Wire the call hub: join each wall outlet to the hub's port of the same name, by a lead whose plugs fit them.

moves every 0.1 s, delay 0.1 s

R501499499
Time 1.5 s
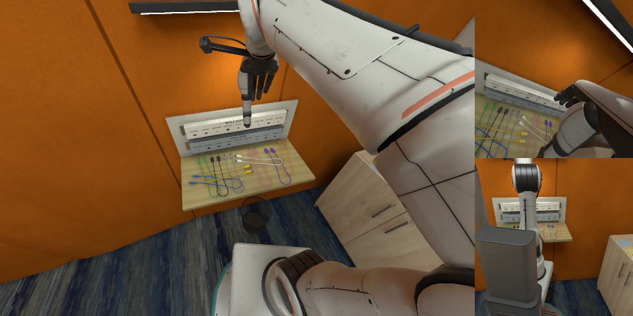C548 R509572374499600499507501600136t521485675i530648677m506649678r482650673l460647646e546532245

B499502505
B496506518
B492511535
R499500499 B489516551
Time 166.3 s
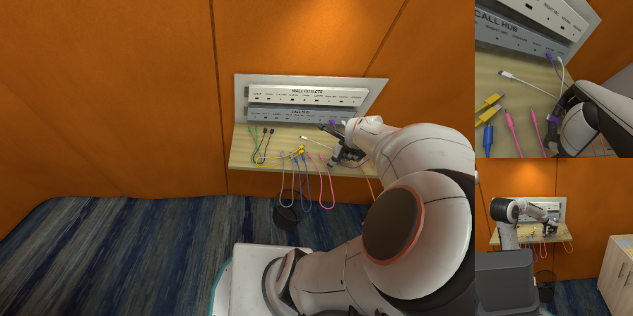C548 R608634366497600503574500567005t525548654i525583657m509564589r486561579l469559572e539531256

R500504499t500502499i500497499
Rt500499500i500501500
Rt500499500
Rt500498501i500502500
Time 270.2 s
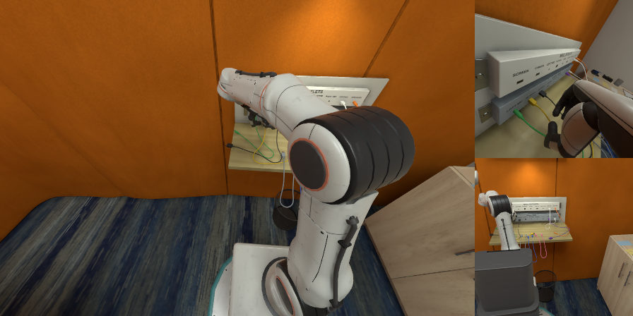C548 R530614405503597523597492521004t524548655i525585657m509562605r486557594l470555584e532535282

R486502487497483499500
R485502488497483499500
R484504489497482499500
R483505490498483499500
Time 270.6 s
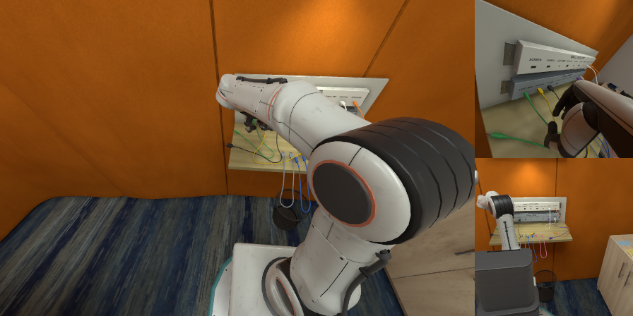C548 R524615399499598519588492547004t524548655i525585657m509562605r486557594l470555584e535532273

R483505491498483499500
R483505491497482499500
R483505490497482499500
R484505491498483499500
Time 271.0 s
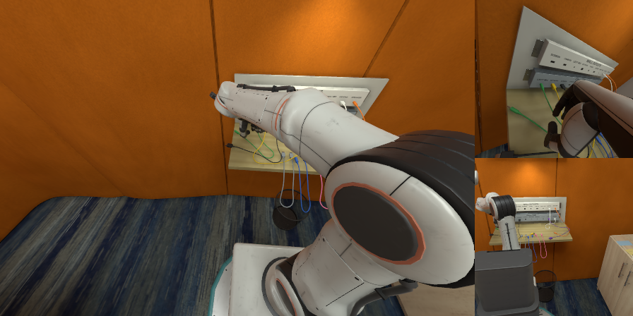C548 R515618395497599514572492569004t524548655i525585657m509562605r486557594l470555584e537531267

R484506491497483499500
R484509492497482499500
R483515494497482499500
R483522495497483499500
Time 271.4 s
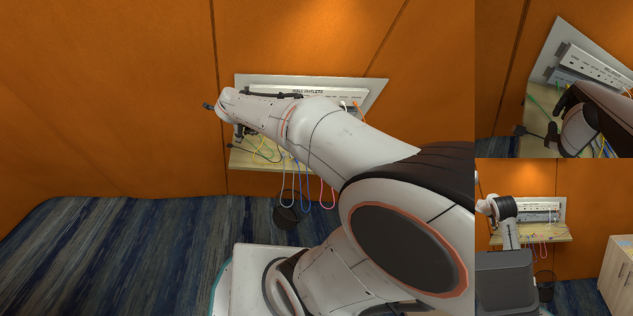C548 R509620392497599510554493584004t525548655i525585657m509562605r486557594l470555584e539531263

R485523497498485500500
R489521498498488500500
R495512499499493501500
R500504499500498501500
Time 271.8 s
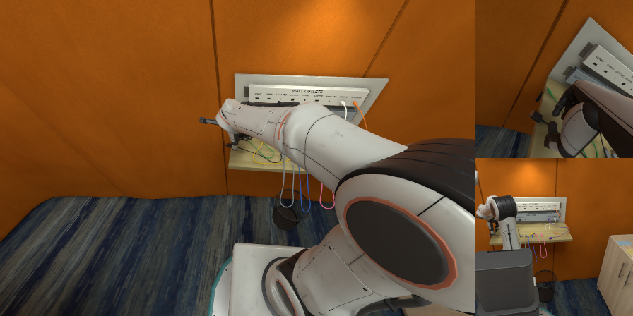C548 R501630390498600504529496596004t525548655i525585657m509562605r486557594l470555584e538531265

hold
hold
R496503501500505501500
R493507502500510500500
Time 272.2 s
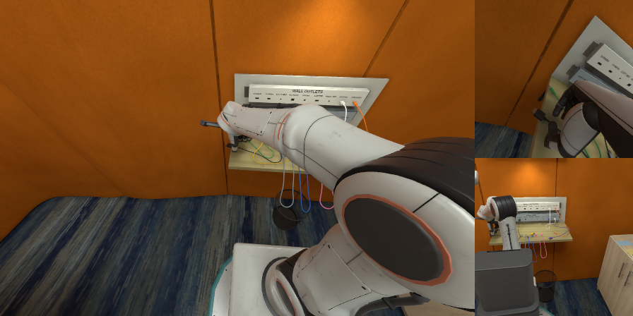C548 R501631390497600504527497596004t525548655i525585657m509562605r486557594l470555584e538531265

R494508502500508500500
R497507501
R500507500
R501507499
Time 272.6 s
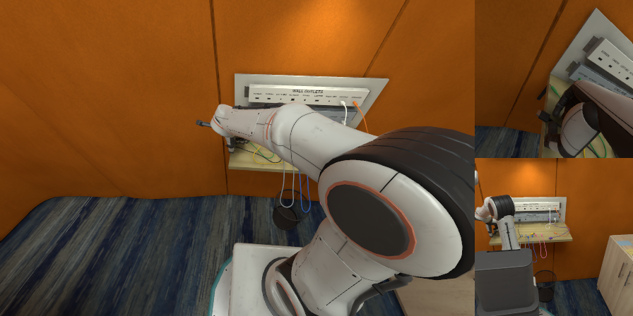C548 R498635390497600504537497593004t525548655i525585657m509562605r486557594l470555584e536532269

hold
hold
Rt500501499i500498499m500500499r500500499
Rt500505498i501495498m500500496r500500496l500501497
Rt501508497i502492497m500499495l501501496
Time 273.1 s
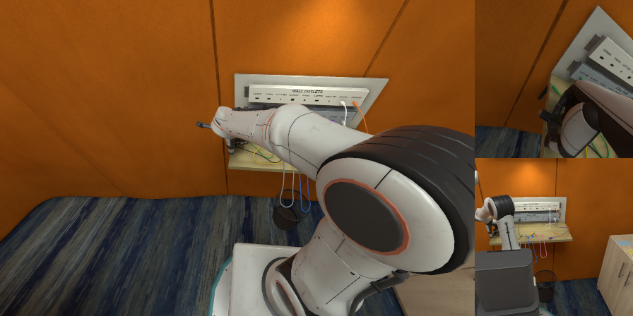C548 R498636391497600505537497593003t525549654i525585656m509562605r486557594l470555584e536532269

Ri501493497m500500495r500500496l501501496
Rt501505499i501495498m500500495r500500496l501501496
Ri500496499m500500496r500500496
Rt500504499m500500496r500501496l500501497
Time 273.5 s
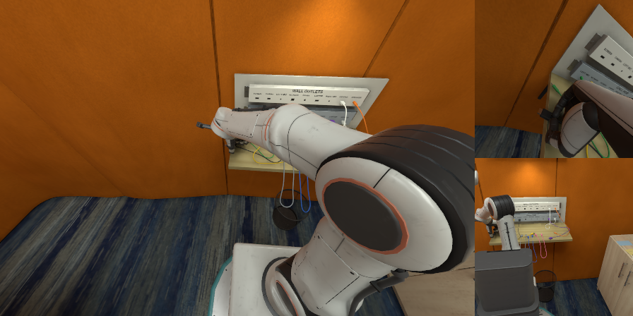C548 R498637390497600504537497593000t525555651i527578653m509562598r486557589l470557579e536532269

Rt500504500m500500496r500501496l500501497
Rt500501501i500499501m500501496r500501496l500501497
Rt500500501m500501499r499502498l500500499
Rm500501502r499502501l500499502
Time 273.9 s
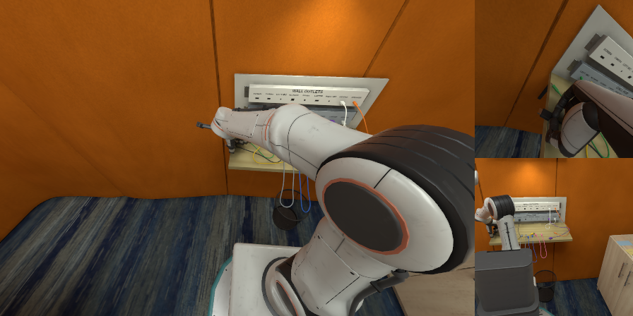C548 R498636390497600504537497593000t525556652i526578654m509562593r486557584l470558576e536532269

R501500499t500501500m500500504r500501503
R501495498
R501489497500502500500
R501486497501507500500t500502500i500498500m499500502r500500501l501500501
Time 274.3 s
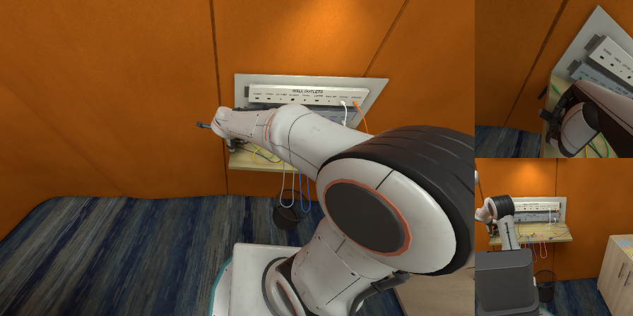C548 R498636390497600504537497593000t525555653i526578655m510562595r486559585l469557577e536532269

R502487496502512501500
R503490496502515501500t500502499i500497499m500500501
R503491496502517501500t499500501i500499501m500500508r500498508l500498507
R502495497501511501500t499503501i500497501
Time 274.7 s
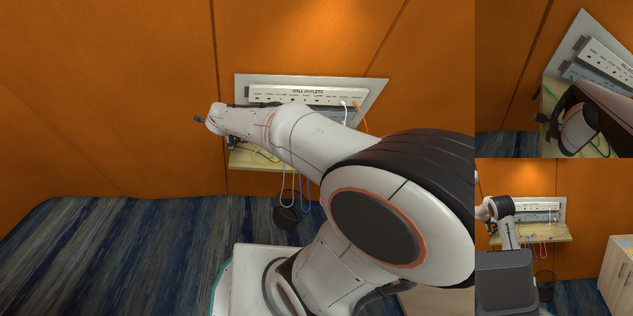C548 R499630389497600507551495586000t525557653i526577656m509562597r486559586l470557578e536531268

Rt500498501i500501500
R501499500t501503499i501496498m500501500r500500499l501501499
R501500500500498500500t501504498i501495497m500500498
R503502500499492499500t500501499i500499499m500500499
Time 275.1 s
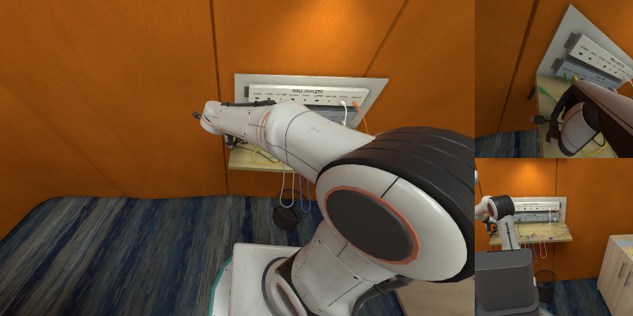C548 R499629388496600509560495580000t525557654i527576656m509562604r486557593l470555584e535532268

R505504501498486499500t500494500i499506500m500500502r500500501l500500501
R505504502498483499500t500491501i499509501
R504503501498485499500i499508501r500500502
R502501500499492499500
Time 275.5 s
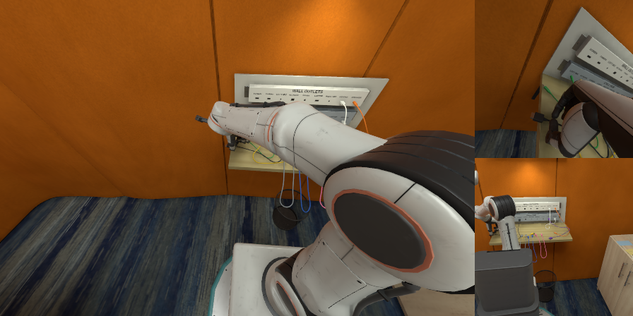C548 R500631389497600505544496590000t525552654i526581656m509562605r486557593l470556584e537531267

hold
hold
hold
R497503502500494500500
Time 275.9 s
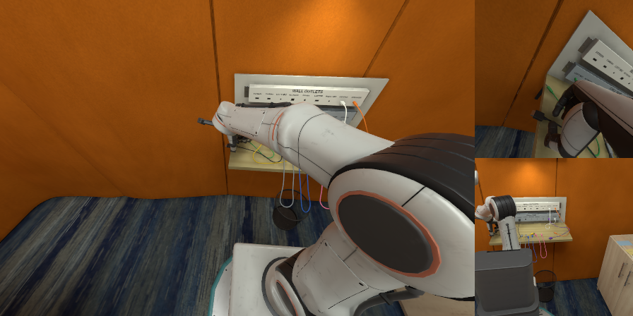C548 R501631389497600504538497593003t525549655i526585657m509562605r486557594l470556584e537531266

R493507505500490500500
R495509504500492501500
R498507502
R500506500501499501500
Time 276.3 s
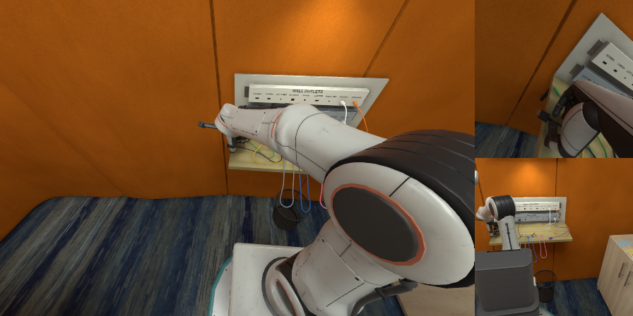C548 R498635391497600504527497596003t525549655i526585657m509562605r486557594l470556584e537531267

R500505499
R501503499
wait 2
Rt500503500i500498500
Rt500506500i500495500
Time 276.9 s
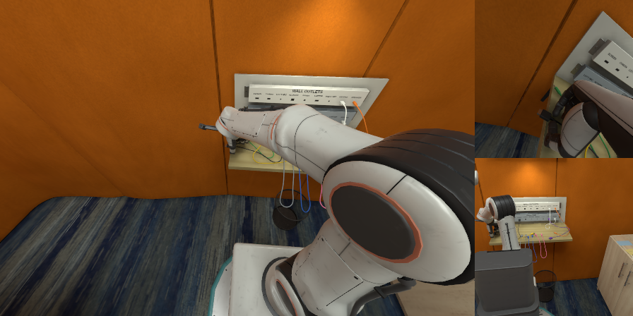C548 R498636391496600505527497596003t525549654i526585656m509562605r486557594l470556584e537531268

hold
Ri501496501
Rt500502501i501496501
Ri500496501
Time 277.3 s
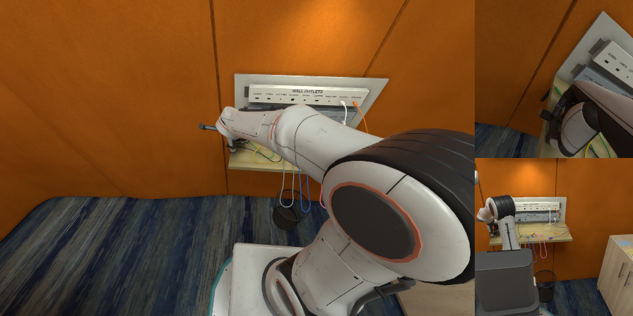C548 R498636391496600505527496596000t525555654i526580656m509562605r486557594l470556584e537531268

Rt500499500i499500500
Rt500503498i500496498m500500499r500500498l500500499
Rt501507497i501493497m500500495r500500496l501500496
Rt501509496i502491496r500500496
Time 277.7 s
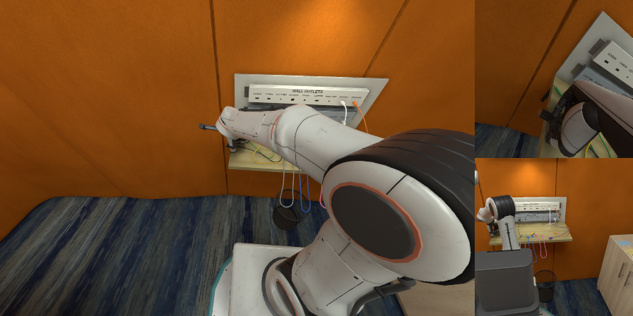C548 R498636391496600505527496596000t525555654i526578656m509562605r486557594l470556584e537531268

Rm500500495r500500496l501501496
Rm500500496r500500496l501501497
Rm500500496r499500496l501501497
Rm500500496r499501496l500501497
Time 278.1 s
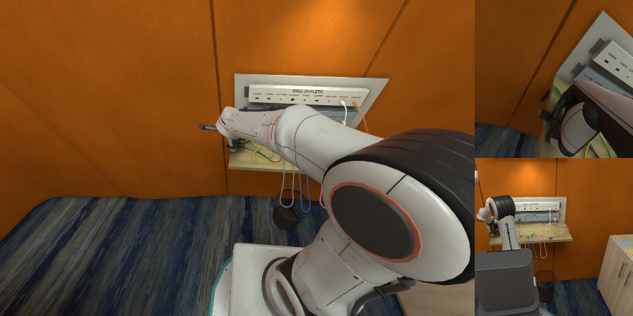C548 R498636391496600505527497596000t525556654i527577656m509562598r486557588l470557579e537531268

Rm500500496r500501496l500501497
Rm500500496r500501496l500501497
Rm500500496r500501497l500501497
R501501499
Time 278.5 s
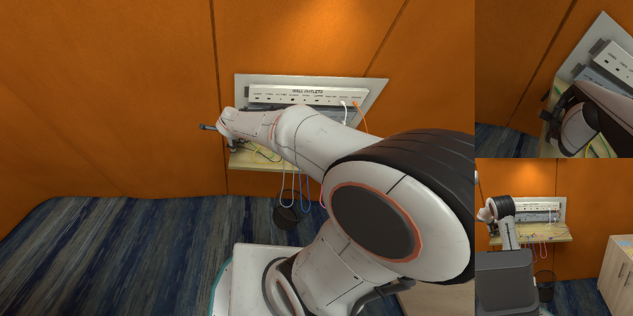C548 R498636391496600505527497596000t525556654i527577656m509562593r486557584l470558575e537531268

R501496498m500502498r499502498
R501490496500501500500
R501486496501506500500
R502487496501512501500m500500499r500502499
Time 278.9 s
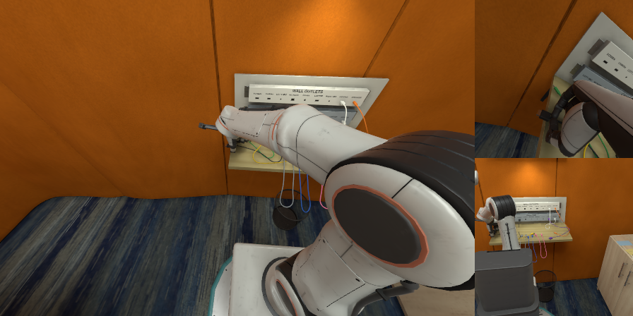C548 R498634390496600505528497596000t525556654i527577656m509564590r486559580l469559573e537531267

R503490496501516501500
R503491496501517501500
R503492496501518501500
R502492496502518501500
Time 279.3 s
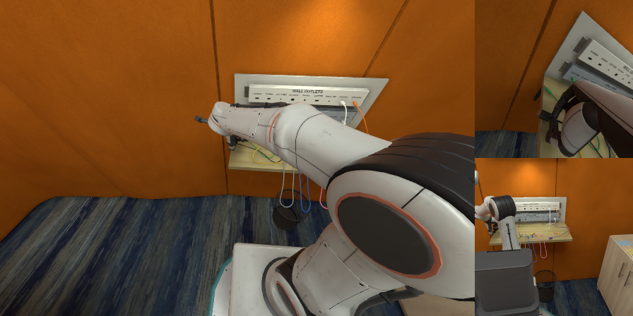C548 R499630389496600507548496588000t525556654i527577656m509564589r486561580l469559573e537531266

R502492496502518501500
R503492496501518501500
R503492496501518501500
R502492496501518501500
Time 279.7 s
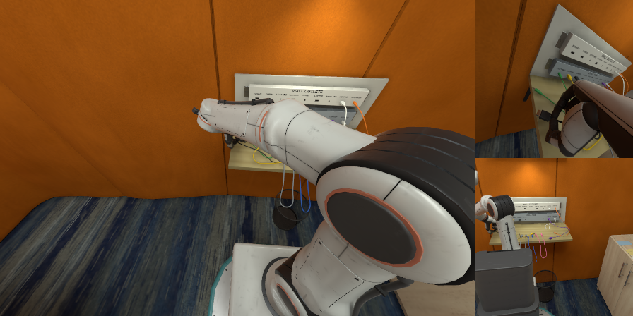C548 R500626387496599511570495571000t525556654i527577656m509564589r486561580l469559573e535532269

R503492496501518501500
R503492496501518501500
R502492496501517501500
R502492496501518501500
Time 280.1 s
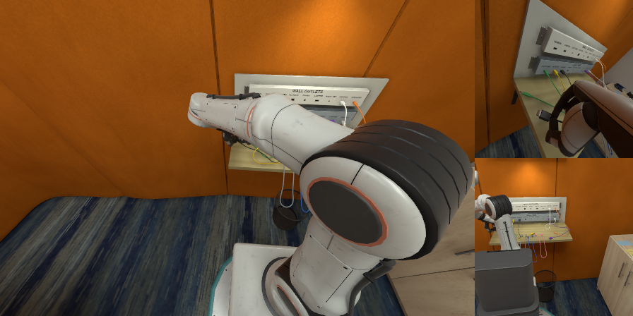C548 R501623386498599515587495550000t525556654i527577656m509564589r486561580l469559573e532532272

R503492497501518501500
R503492497501518501500
R503492497501518502500
R503493497501518502500
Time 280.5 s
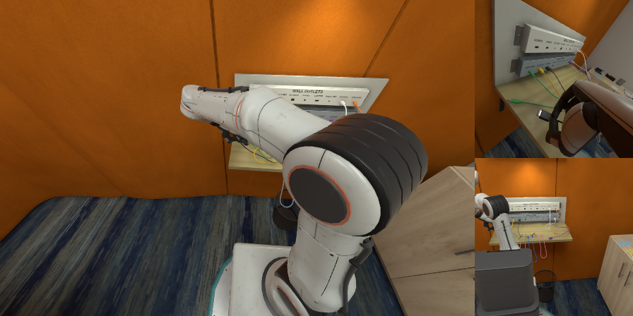C548 R502619384500599517597495525000t525556654i527577656m509564589r486561580l469559573e528534277

R504492498501518501500
R504491498501517501500
R507486498501514501500
R512478499500511501500
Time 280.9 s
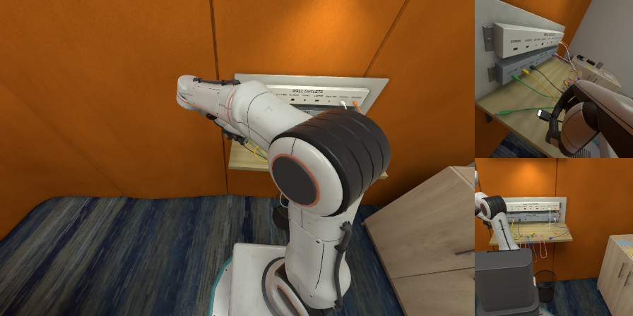C548 R503616383503598519600498498000t525556654i527577656m509564589r486561580l469559573e525536282

R519468503500506500500
R524462509
R526466519
R526475529
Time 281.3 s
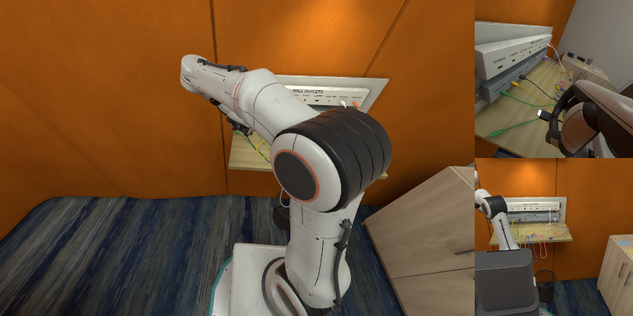C548 R510603385504598519599498488000t525556654i527577656m509564589r486561580l469559573e527535283

R523488537
R520498539500500500500
R515502534
R511502525
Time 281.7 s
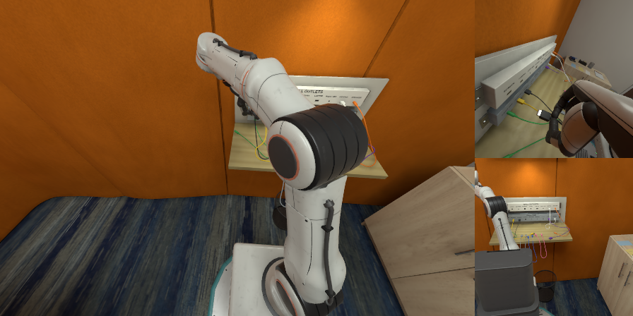C548 R520597400504598518599499488000t525556654i527577656m509564589r486561580l469559573e526539292

R506501512
R503500503
hold
hold
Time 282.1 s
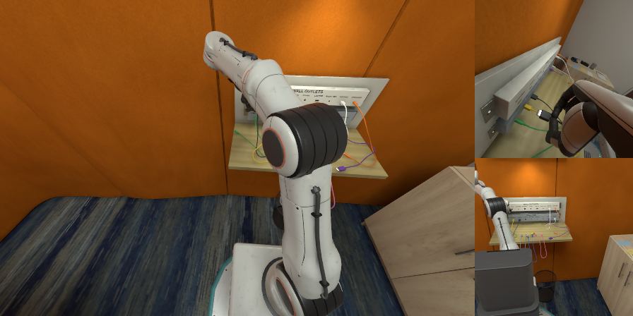C548 R523598407504598518599499488000t525556654i527577656m509564589r486561580l469559573e525542298

R501498509502502500500
R501498518503504500500
R502499521502504500500
R502499518502504501500
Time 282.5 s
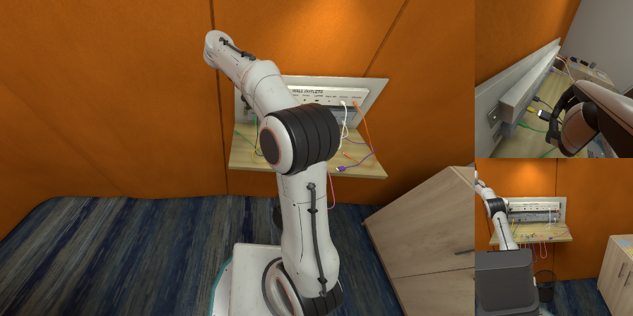C548 R523597411505598521599499485000t525556654i527577656m509564589r486561580l469559573e524544301

R502498513
R501498508
R501498506501500500500
R502498506
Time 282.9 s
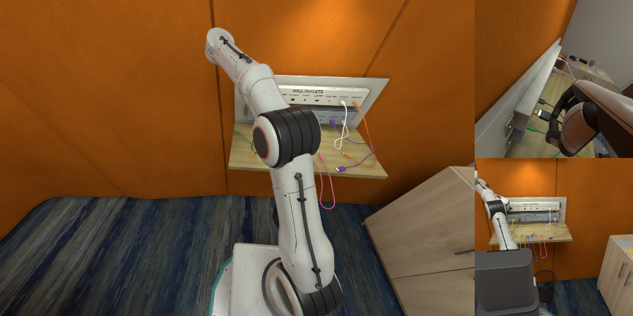C548 R523597418505598522598499481000t525556654i527577656m509564589r486561580l469559573e522549308

R502499504
R501499503
R501497501503500500500
R501496501506500500500
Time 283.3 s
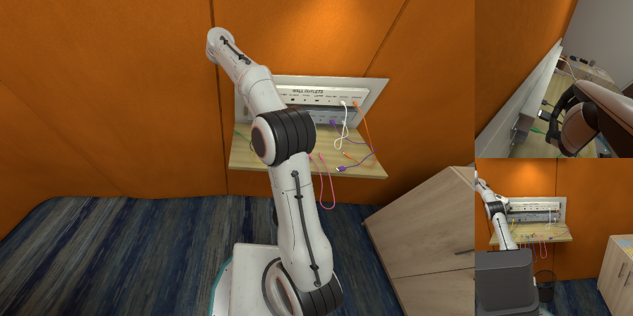C548 R524597420505597522598500481000t525556654i527577656m509564589r486561580l469559573e522550310

R501497501
R501498502
R501499503
hold
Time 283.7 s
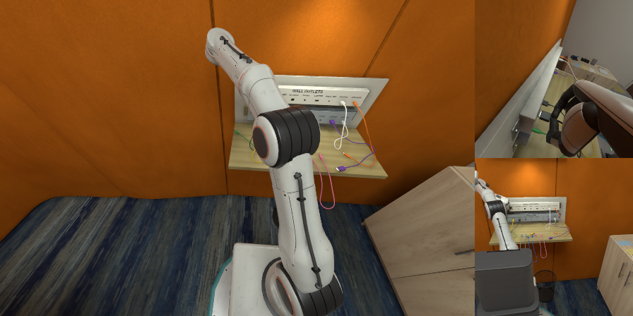C548 R524597421505596527598500481000t524556654i527577656m509564589r486561580l469559573e522549308

hold
R502499503t502510496i501490495m500500501
R502499505t503515492i502485491
R502500506t504516492i503484491
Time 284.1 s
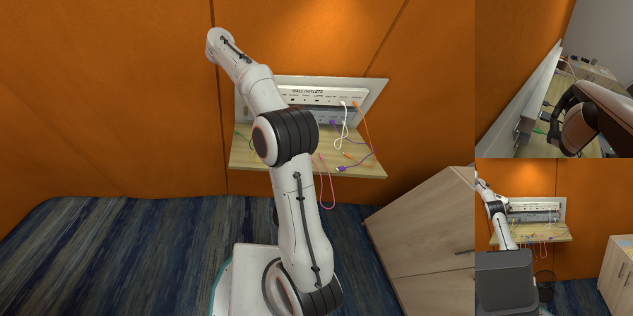C548 R524596422505596527598501481000t523557654i527577656m509564589r486561580l469559573e522549309

R502500508t503513493i500486492
R501498511t503513494
R502498511t505514493i498485491m500500501
R502498514
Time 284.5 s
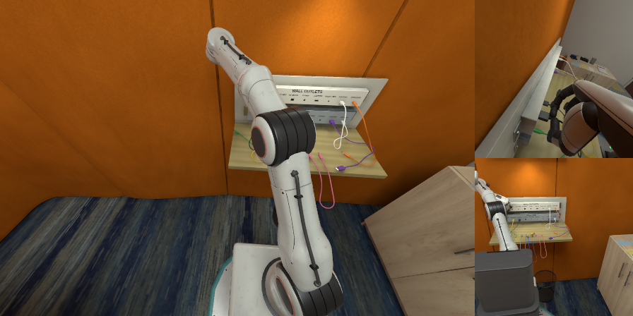C548 R524597423505596527598501479000t523558653i532576656m509564590r486561580l469559573e522550311

R502499514
R503500512500498499500
R503500511t507511495i502486493
Rt507508497i501489495m500500501r500500501l501500501
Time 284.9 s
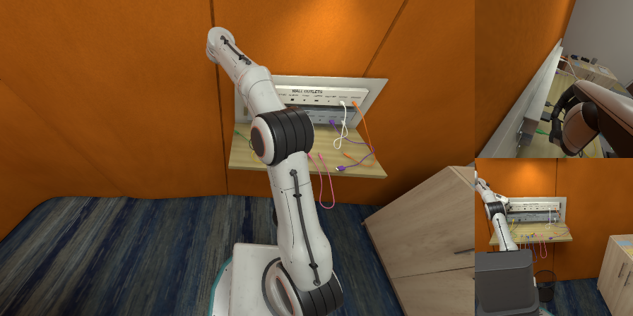C548 R524596424505596528598501480000t519559653i527577656m509564590r486561580l469559573e522551312

Rt506505498i500491496m500499502r500499503l501499502
R503500511t506503498i500493497m500499503
R502501503t506500499i501496498m500498504r500499502l501499502
R501501497t504495500i500502499m500499507r499500505l500499505
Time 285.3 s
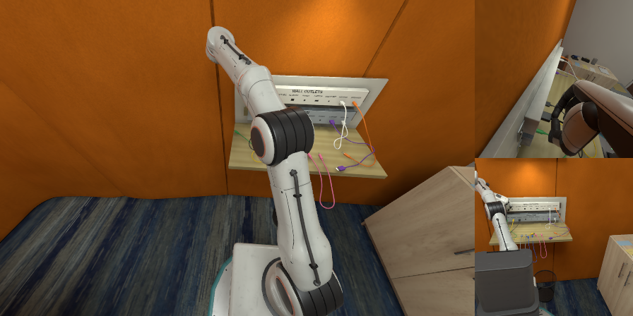C548 R524596424505596528598501480000t522558654i526578657m509563593r486560583l470558575e522551312

R501501496t502492501i499506500r500499506l500499504
R500500496t501491501i499507500r500499504l501497505
Rt501493501m499500503r500500503l501497505
R501498497i500502500m499500503r500500503l501499504
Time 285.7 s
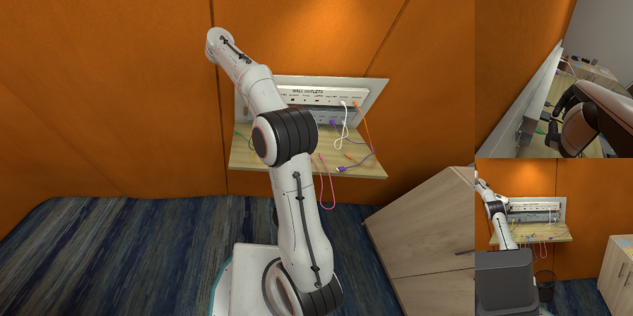C548 R524596422505596527598500481001t524551654i526583656m509562599r486559588l469556580e522549309

R501495495t500500501m500500503r500500503
R501490494t500501500m500500503r500499502l500501502
R500486492m500500503r500499502
R501486489
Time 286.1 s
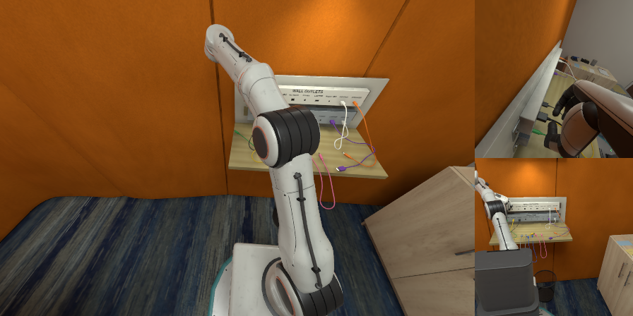C548 R523594421505596527598500481004t525548655i526585656m509561603r486558592l470555584e522549308

R503491481499500500500r500499502
R505497473497501500500
R506500463496501500500
R507501456496501500500
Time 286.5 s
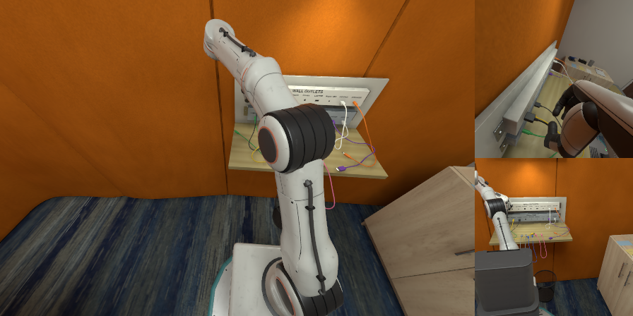C548 R524591411505597525598500480004t525548655i526585656m509561605r486557594l470555585e524544302

R509502453496501501500
R512505453494501501500
R517512457494502500500
R521520462494502500500
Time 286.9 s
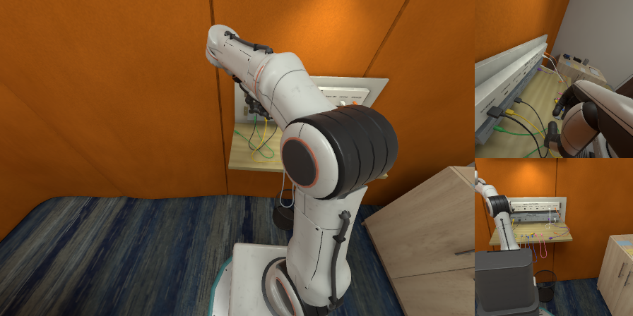C548 R528593392504598520598500480004t525548655i526585656m509561605r486557594l470555585e530536286

R525526468494501500500
R527529473494501500500
R528531475494502500500
R528531475494502500500
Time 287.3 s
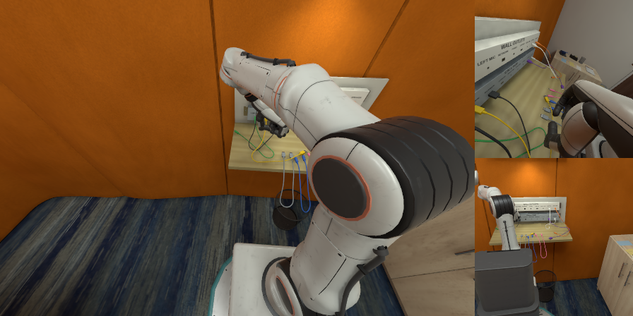C548 R537603379504599513598499478004t525548655i526585656m509561605r486557594l470555585e535533275

R527530475495501500500
R526530477496501500500
R521533484496501500500
R514535492496501500500
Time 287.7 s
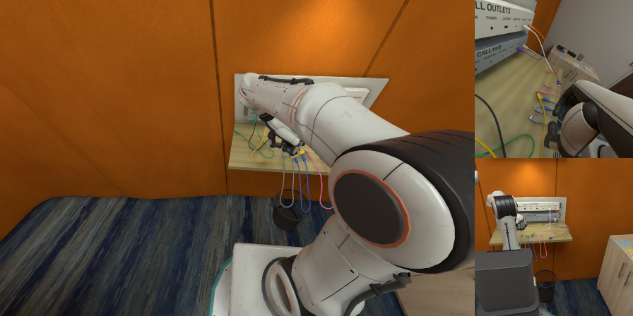C548 R550619368503600506597498477004t525548655i526585656m509561605r486557594l470555585e538532269

R508531499
R503522503
R501511502
R500504500
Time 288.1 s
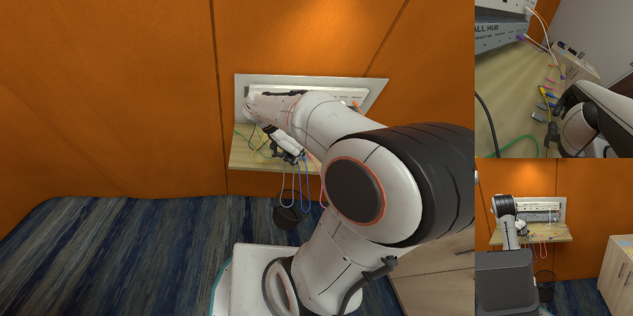C548 R553630367503600503597497476004t525548655i526585656m509561605r486557594l470555585e538532272

hold
hold
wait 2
R502502501500494500500
R503505502500487500500
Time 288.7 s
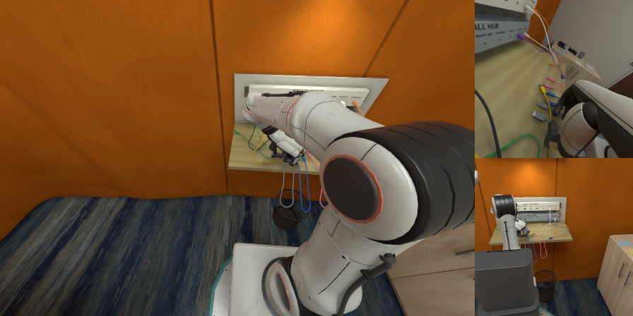C548 R553632367504600503597497476004t525548655i526585656m509561605r486557594l470555585e538532273

R503506502500485500500
R503506502500486500500
R502506501500490500500
R502507500501494500500
